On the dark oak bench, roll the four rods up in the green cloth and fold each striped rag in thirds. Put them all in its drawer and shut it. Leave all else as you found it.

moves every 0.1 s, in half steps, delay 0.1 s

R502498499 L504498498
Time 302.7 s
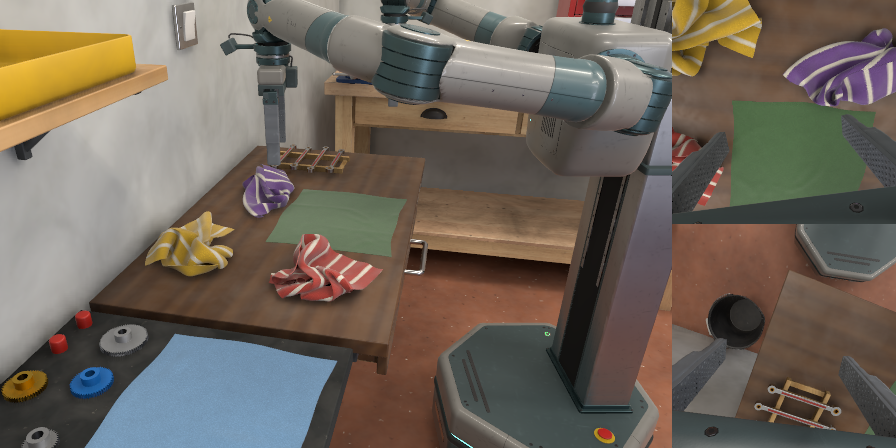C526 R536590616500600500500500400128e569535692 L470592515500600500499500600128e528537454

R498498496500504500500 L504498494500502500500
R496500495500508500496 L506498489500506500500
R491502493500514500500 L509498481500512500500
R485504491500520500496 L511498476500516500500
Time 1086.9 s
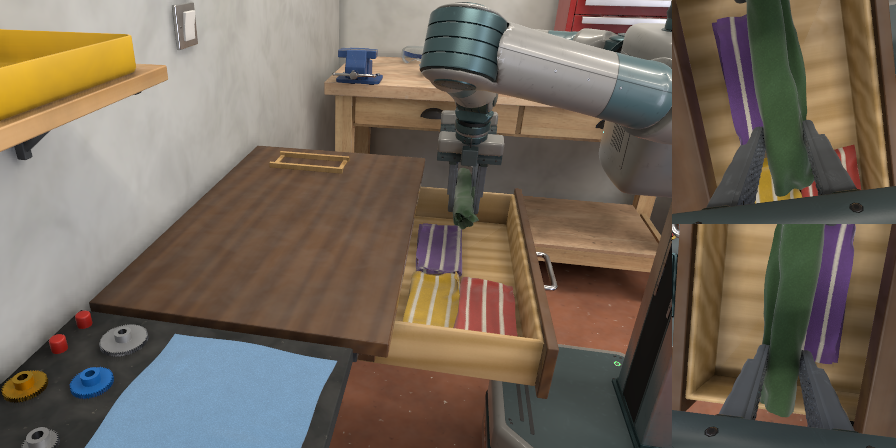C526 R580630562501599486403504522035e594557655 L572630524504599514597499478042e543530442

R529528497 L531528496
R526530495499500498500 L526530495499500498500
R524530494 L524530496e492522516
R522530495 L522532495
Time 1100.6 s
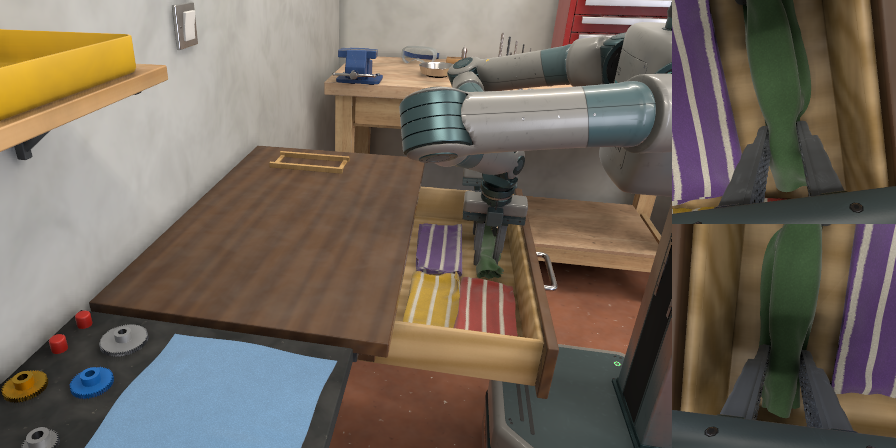C526 R594662559500599486403503522034e596582652 L586661522503599514598500478029e538559451

hold
hold
hold
hold
hold
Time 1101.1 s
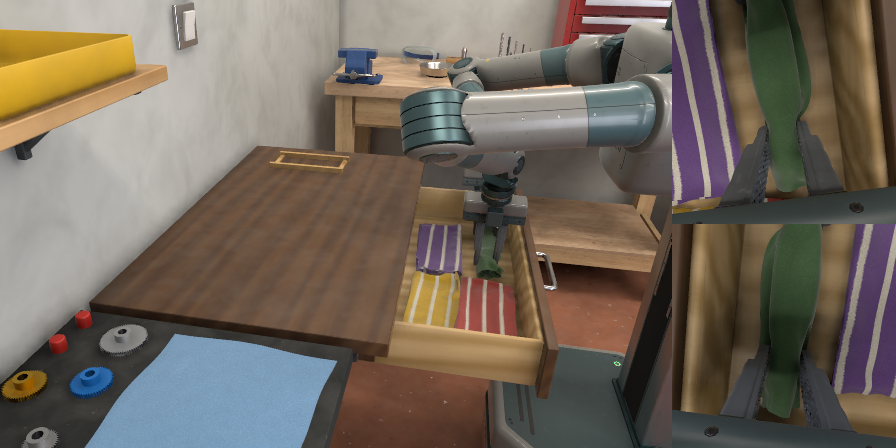C526 R594662559500599486402503522034e596582652 L586661522503599514598500478029e538559451

hold
hold
hold
hold
hold
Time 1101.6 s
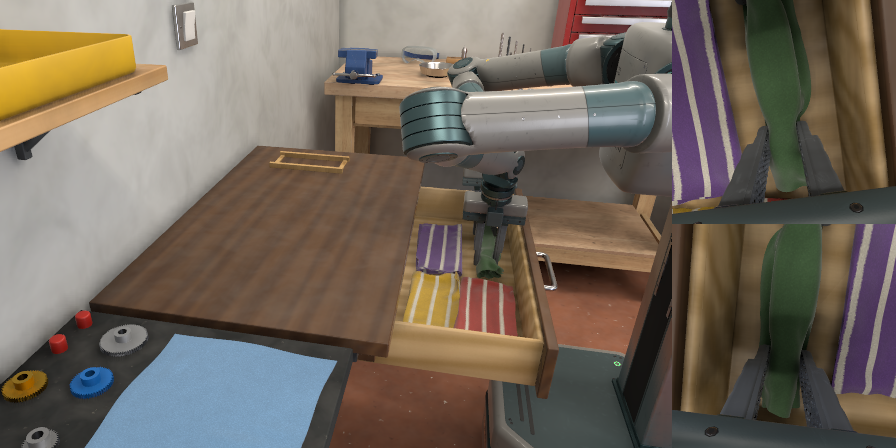C526 R594662559500599486402503522034e596582652 L586661522503599514598500478029e538559451

hold
hold
hold
hold
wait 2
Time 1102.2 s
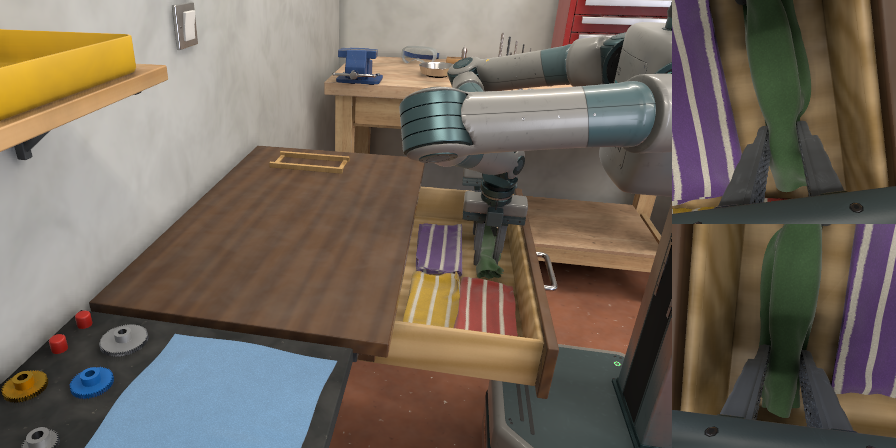C526 R594662559500599486402503522034e596582652 L586661522503599514598500478029e538559451

hold
hold
hold
hold
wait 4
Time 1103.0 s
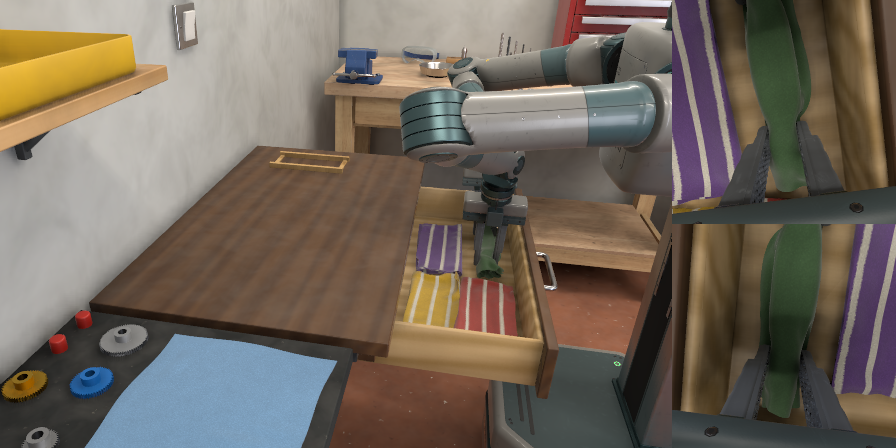C526 R594662559500599486402503522034e596582652 L586661522503599514598500478029e538559451

hold
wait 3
R502498499
R502496499500500500507 L502496499500500500507
hold
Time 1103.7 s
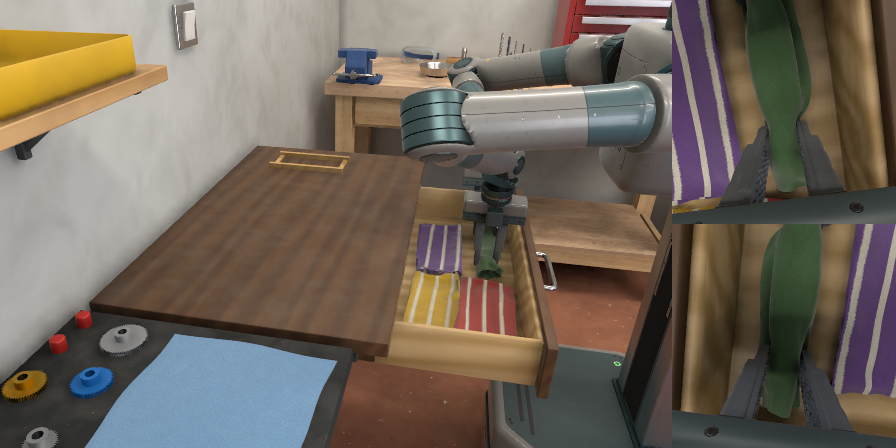C526 R595662559500599486402503522035e596582652 L586661522503599514598500478031e538559451

R500496500500500500510 L502496499498500501510
R500496500500500500490 L502496499
R502496499500500500490 L502494499500500500492
R502496499
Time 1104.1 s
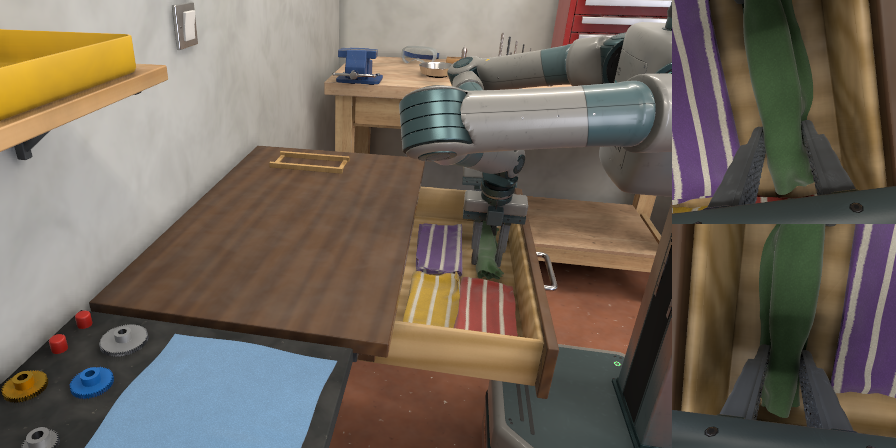C526 R594661560500599486402503522036e596582652 L586661522503599513598500478040e538558452

hold
L502498499500500500497
L502498499
L502500499
R502500499500500500503 L502500499501500502506
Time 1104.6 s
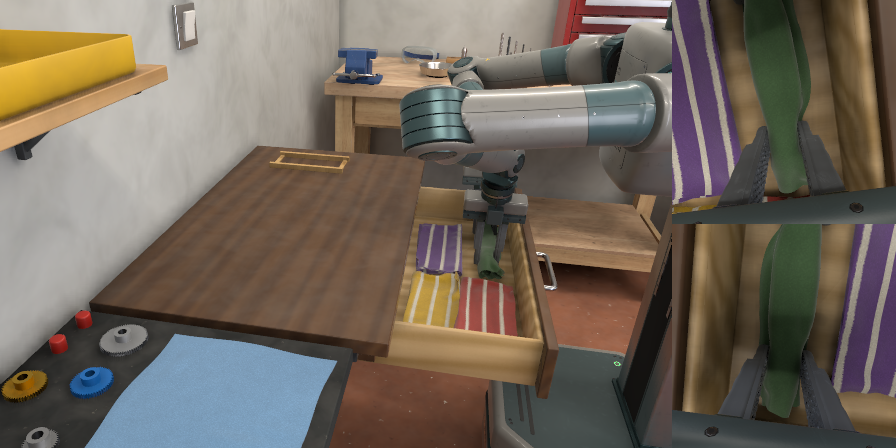C526 R594661560500599486402503522036e596581652 L586660522503599513598500478031e538558452

hold
R502498499 L502498499
R502496499
hold
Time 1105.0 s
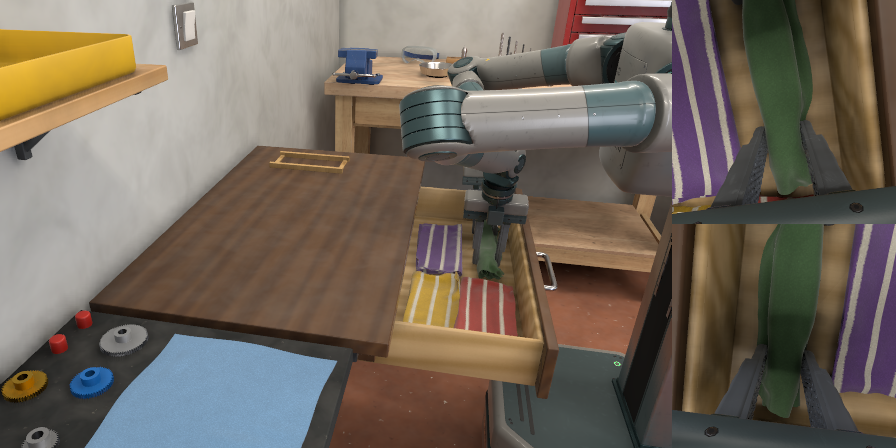C526 R594661560500599486402503522039e596582652 L586661522503599514598500478037e538558452

hold
hold
hold
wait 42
R502500499501500502504 L501498497500500500505
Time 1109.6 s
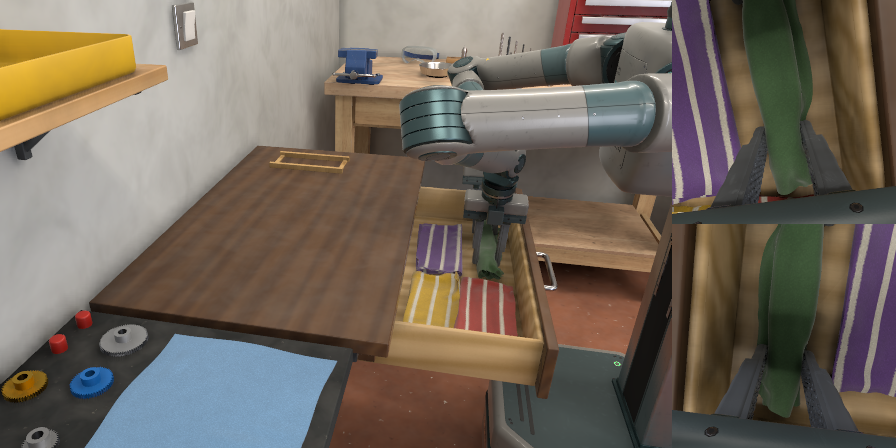C526 R595661560500599486402503522039e596581652 L586660522503599514598500478037e538558452

hold
hold
L502498499
hold
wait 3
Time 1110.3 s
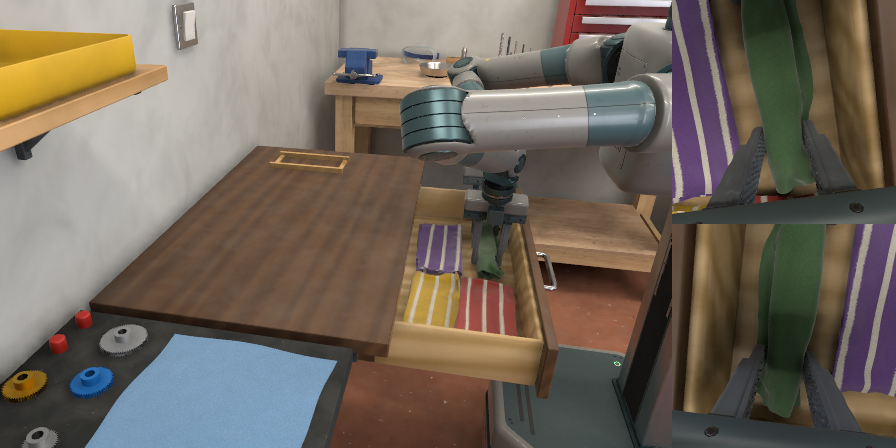C526 R595661560500599486402503522043e596582652 L586660522503599514598500478042e538558452

hold
hold
hold
hold
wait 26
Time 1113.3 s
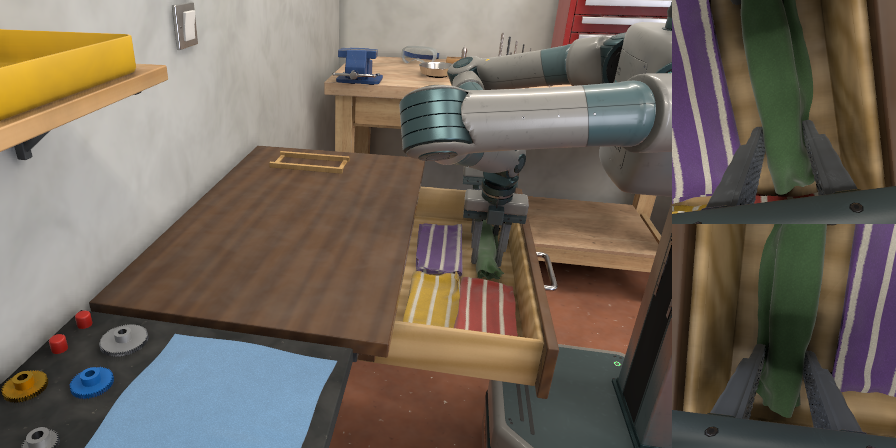C526 R595661560500599486402503522043e596582652 L586660522503599514598500478042e538558452

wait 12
R502498499500500500504 L502498499500500500505
hold
R501496497500500500504 L502498499500500500504
hold
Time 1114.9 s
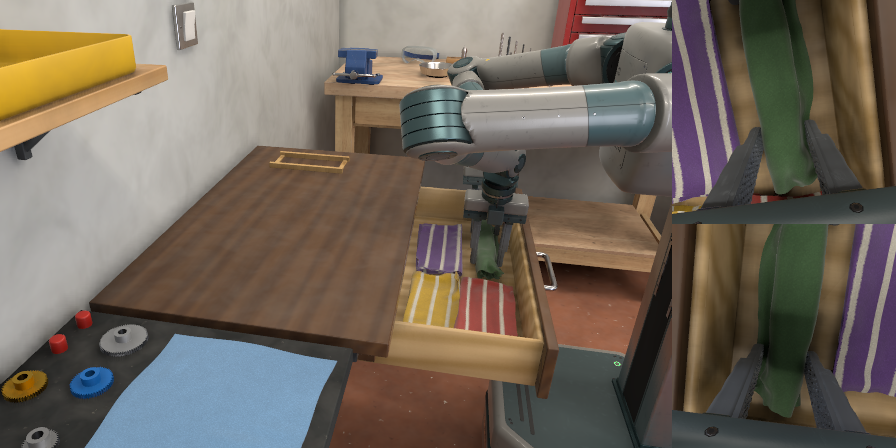C526 R595661560500599486402503522051e596582652 L586660522503599514598500478052e538558452

hold
R500498500
hold
R500496500 L500496500
R503492501 L502492499
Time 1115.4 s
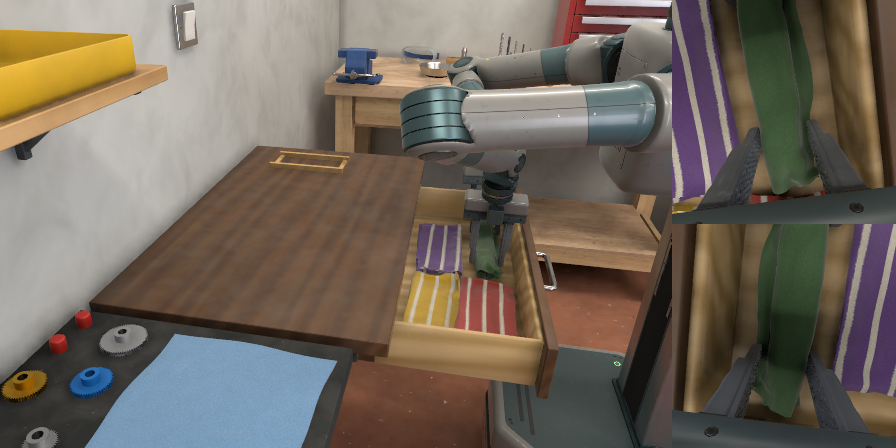C526 R594661560500599486402503522051e596581652 L586660522503599514598500478052e538558452

R503488501 L501486497
R503482501e497482503 L501482497
R503476501 L501476497
R503472503 L501472497
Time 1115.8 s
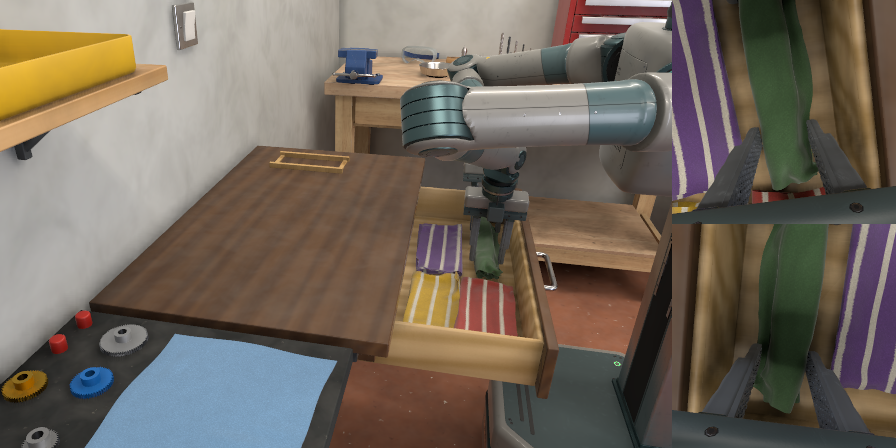C526 R594658560500599486402503522051e596579653 L586658522503599514598500478052e538556451

R503468503 L502470495
R503466503 L502466495
R501464502 L502466495
R501462502 L500464496
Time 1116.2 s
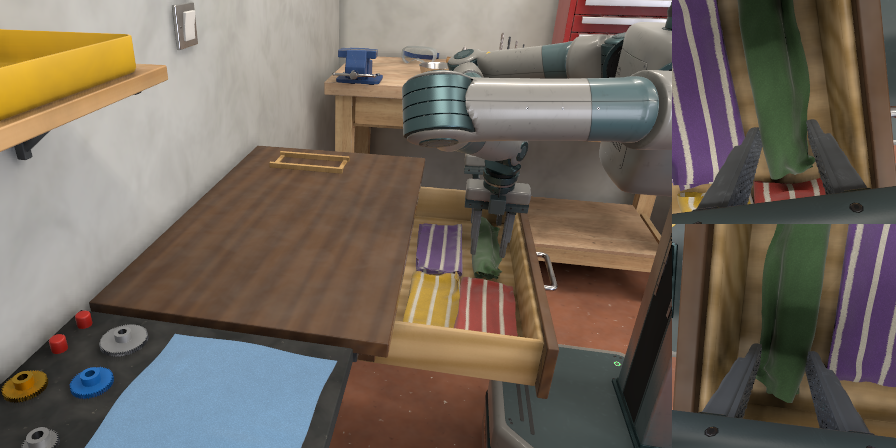C526 R595653560500599486402503522051e595575653 L586652521503599514598500478052e538551450

R496460502 L495462493
R494458500 L491458493
R486452502 L484452492e509442481
R480448504 L477448492e511436476
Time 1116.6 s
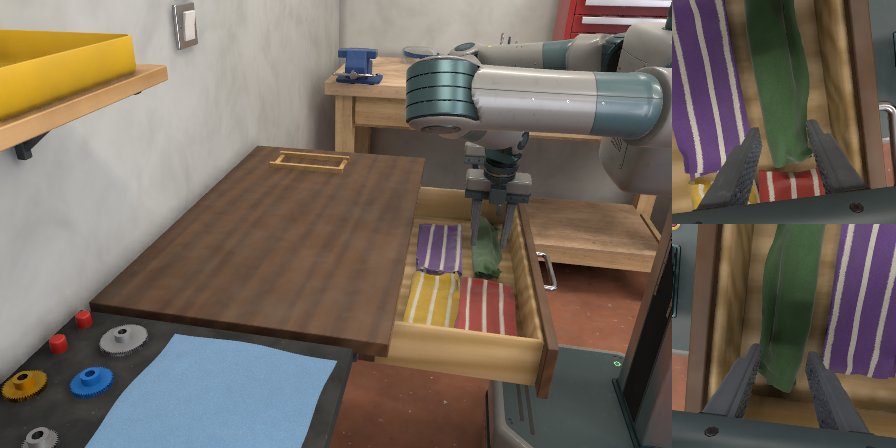C526 R594647561500599486402503522051e595572654 L585647520503599514598500478052e539547448

R476446506 L473446492e514440470
R474448505 L471448493
R476454504 L474454494
R481462501e500466504 L478462494
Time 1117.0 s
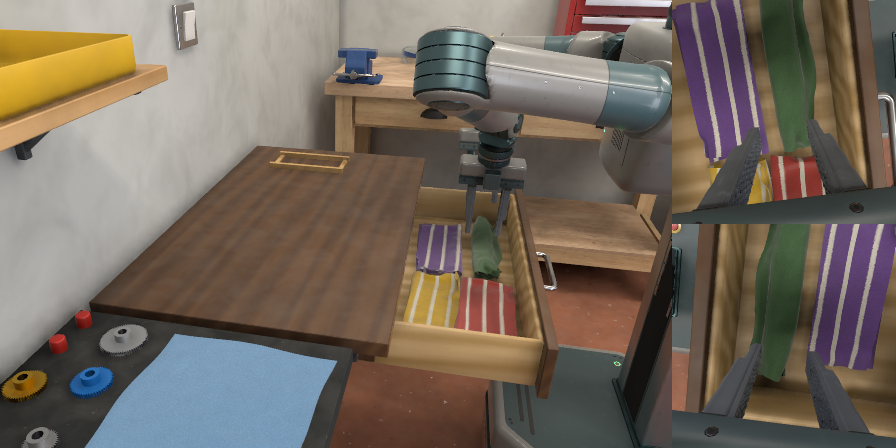C526 R589638562500599486402503522051e595563655 L580637519503599514598500478052e541535442

R488474503e500476500 L486476497
Re501486502
hold
hold
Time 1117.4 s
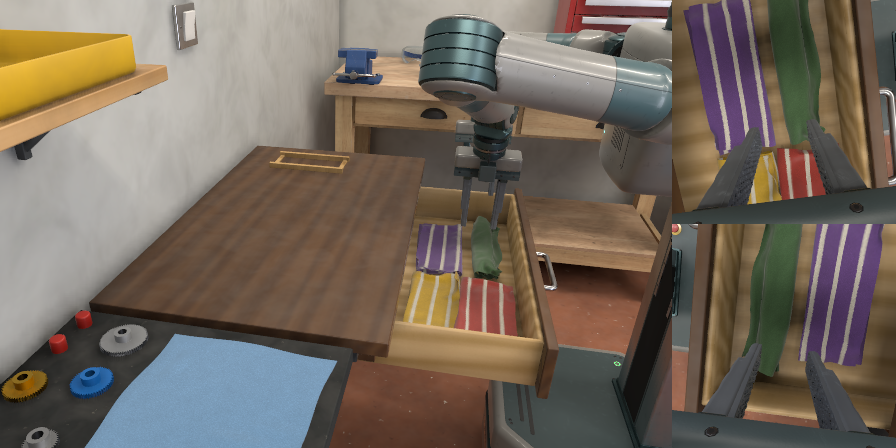C526 R587635562500599486402503522051e595560655 L578635519503599514598500478052e542532440

L502498499
hold
hold
R501500497
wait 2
R501500497
hold
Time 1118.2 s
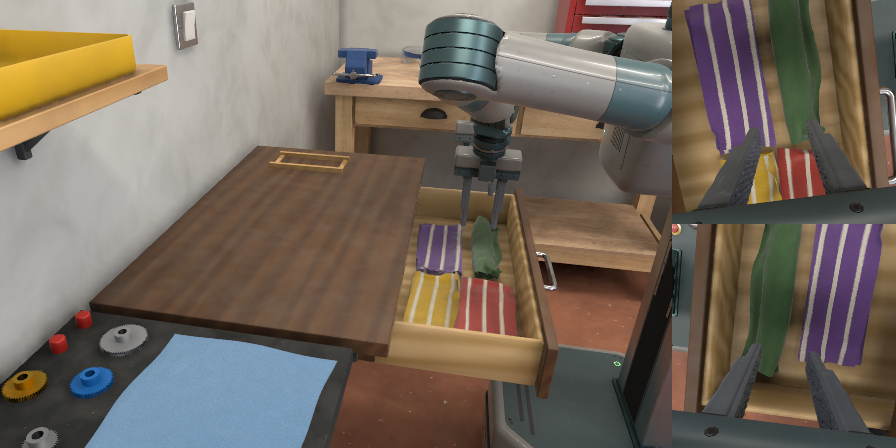C526 R587635562500599486402503522051e595560655 L578635519503599514598500478052e542532440

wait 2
R500498500 L500498500
R496498502 L496498500 B498500500
R490498502 L490498502 B495500500
R486498502 L486498502 B492500500
R482498503 L482498503 B491500500
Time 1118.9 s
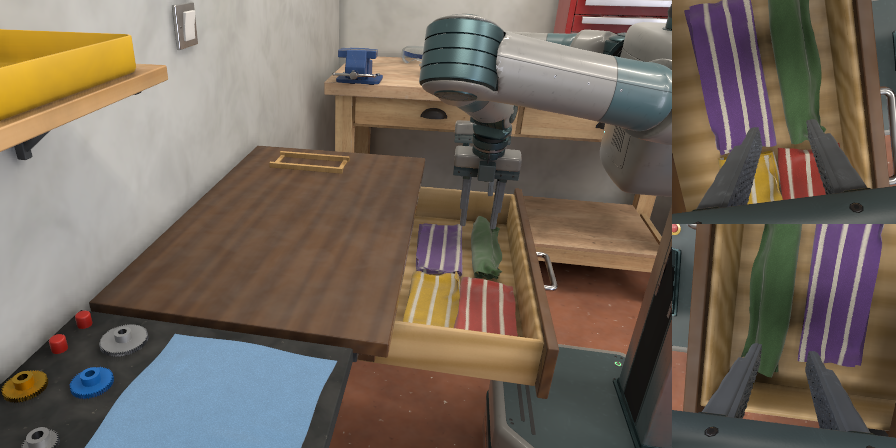C526 R587635562500599486402503522051e597560655 L578635519503599514598500478052e544532439

R476498506 L477500503 B489500500
R470498506 L470500506 B487500500
R468498507 L468500507 B486500500
R466498506 L466498508 B485500500
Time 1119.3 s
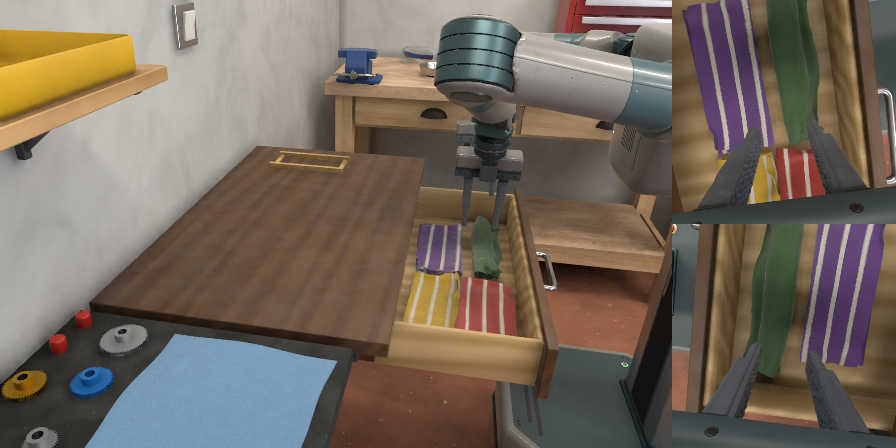C526 R588635562500599486402503522051e602560654 L579635518503599514598500478052e550532437

R462498507 L464498508 B485500500
R462498507 L463498509 B485500500
R462498507 L464498507 B485500500
R466500508 L464498507 B486500500
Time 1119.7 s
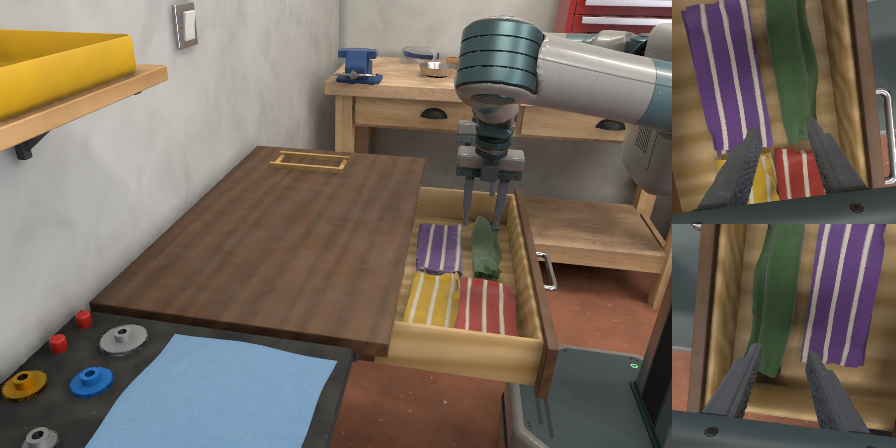C526 R588635562500599486402503522051e609560653 L579635518503599514598500478052e557533435

R470498506e497492497 L468498507 B488500500
R472500505 L472498505e500498500 B489500500
R474498505 L476500506e500496504 B491500500
R482496503 L482498503 B493500500
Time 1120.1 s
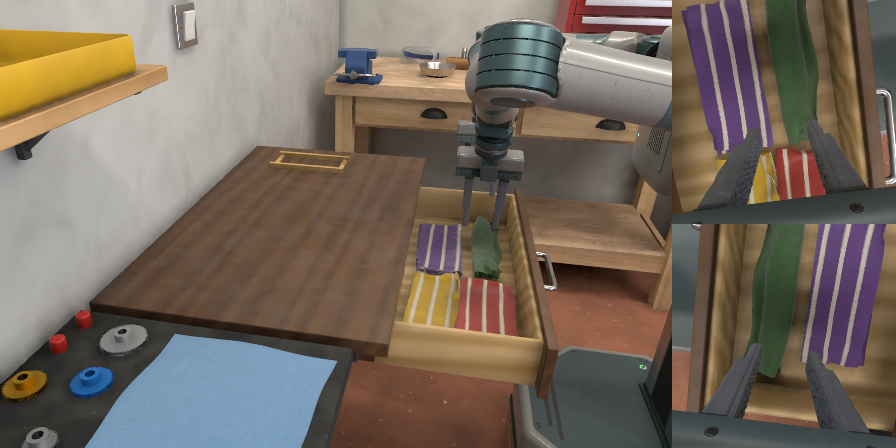C526 R588635562500599486402503522051e613558651 L579635518503599514598500478052e561532434

R488498503 L488500503 B495500500
hold
hold
hold
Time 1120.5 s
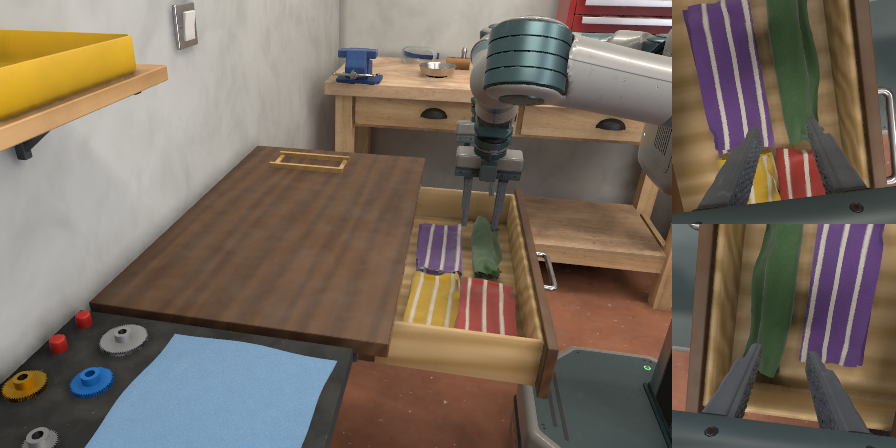C526 R588635562500599486402503522051e614558651 L578635519503599514598500478052e563532434

R500500500 L500498500
hold
hold
R502498499
hold
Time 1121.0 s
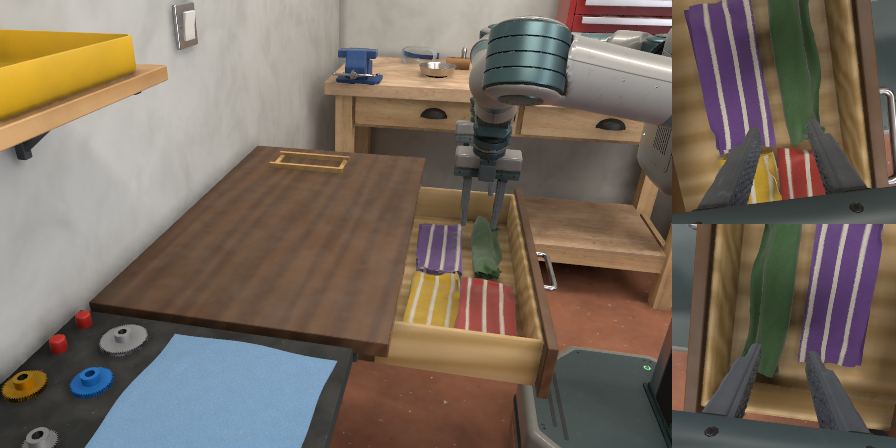C526 R587635562500599486402503522051e614558651 L578635519503599514598500478052e563532433

hold
R501486497 L501484491500500500496
R502474495500500500490 L499470481500500500492
R501460491 L497452471
R499452487 L493442462500500500496
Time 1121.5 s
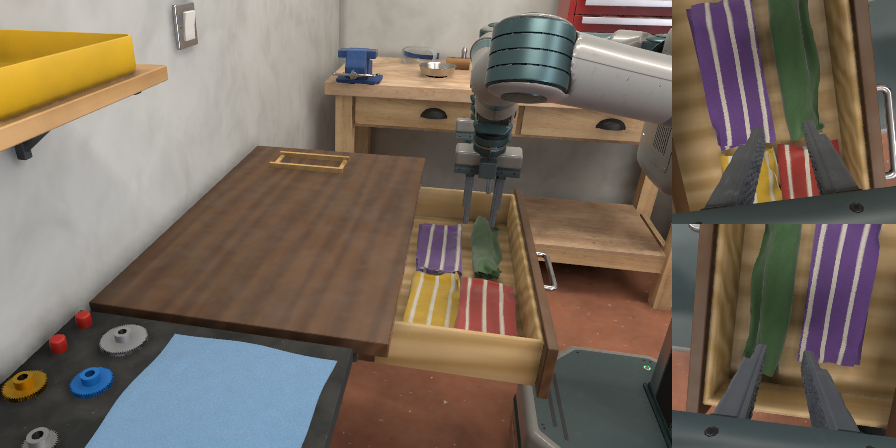C526 R587633562500599486402503522041e614557651 L578632517503599514598500478044e563531432

R498454486 L492438456
R497460484 L492444451
R501476478 L493454447
R503486471501500502495 L490462441e531484435
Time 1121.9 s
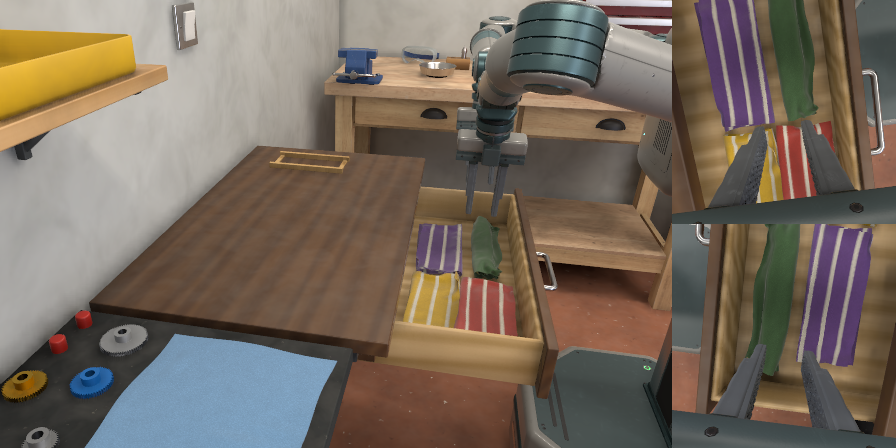C526 R587626559500599486402503522041e613553649 L576622510503599514598500478040e567526423

R506494463503500501500 L491470432e536488431
R512498456 L492472423
R517498447503500503500 L495474415498500501500
R522498439505500502496 L494476409
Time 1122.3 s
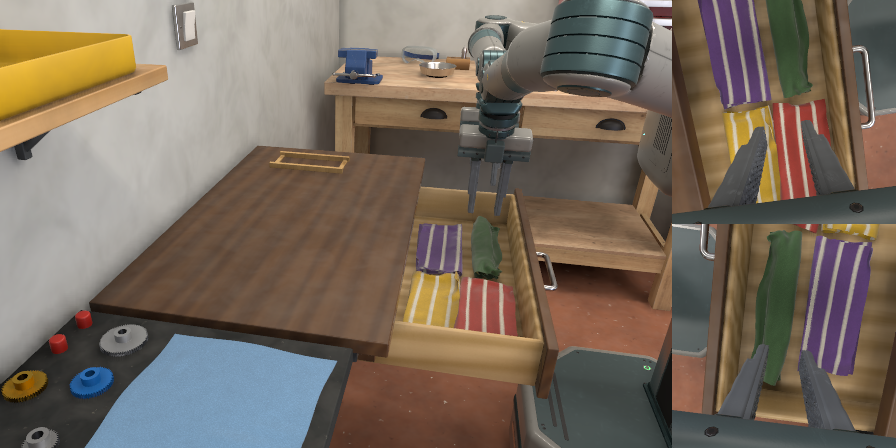C526 R588625553499599487402502522036e608552645 L574617498503599514598500478040e574524410

R528498432506500504500e448486428 L495478405
R532500426506500504500 L495480400
R535500423506500504500 L496480398496500500500
R536498420506500504496 L499482399e567514417
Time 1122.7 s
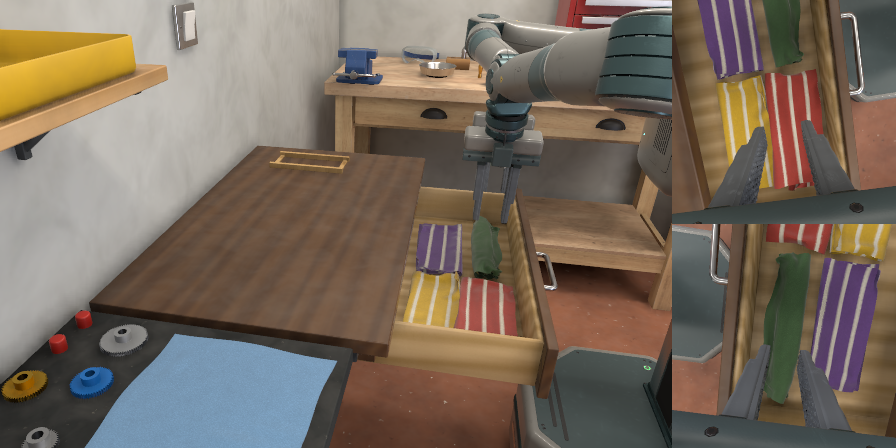C526 R592625542497600491402499522032e600550634 L573614482503599514598500478040e583526394

R538498421506500504500 L498482401
R538498421506500504500 L498484403496500502495
R539500423506500504500 L499484409
R538498425506500504495 L498486414
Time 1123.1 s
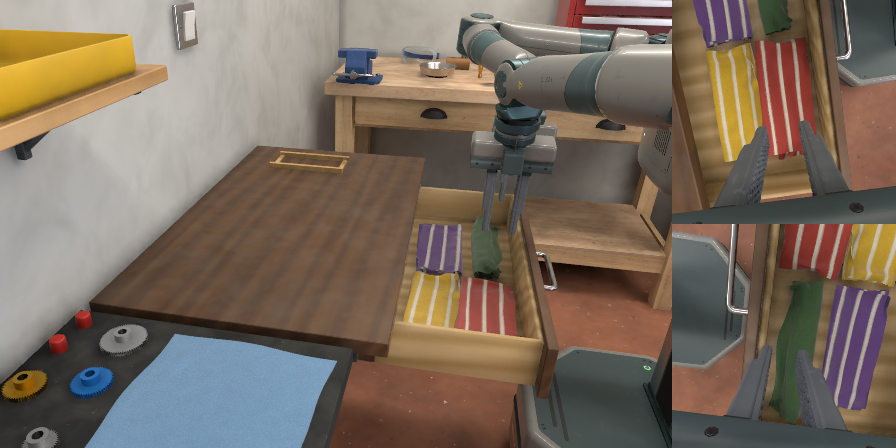C526 R599625527495600495403496522028e590548613 L572611464502599512598500478035e598531377

R538498430506500504500 L500486422
R537500434504500505500 L501488430496500500500
R537504439504500505500 L500488444
R539510442504500505500 L501490456
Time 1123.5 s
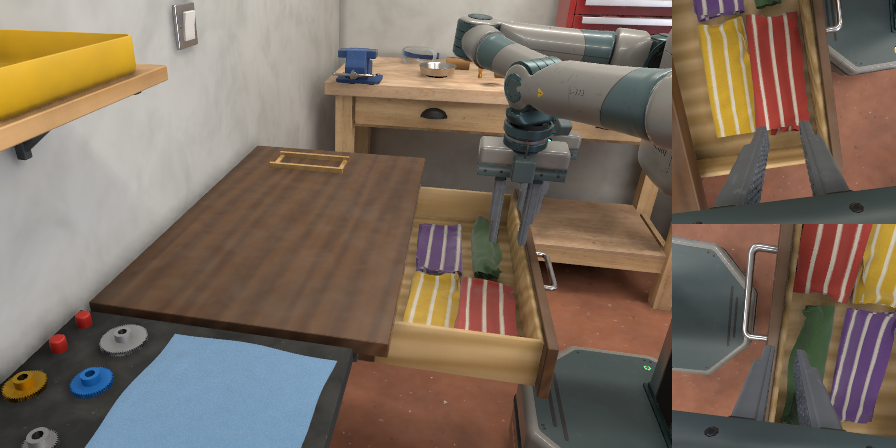C526 R604625515492600498403493522023e585547596 L572609451502599511598500478035e608536368

R541518444504500505500e486502404 L501494471
R543526443505500507500
R541530444505500507500
R539532449503500507500
